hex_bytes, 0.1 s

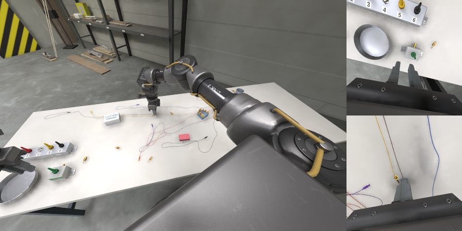R -129 588 555, 0 100 0, -2 0 100, 0. L -556 458 140, 0 100 0, 97 0 24, 22. Base. Head -32 48. Camera 600, 0 74 67, 100 0 0

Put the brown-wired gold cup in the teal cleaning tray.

8087CD7C2800800800FFF800800800800800800CC2800800800800800
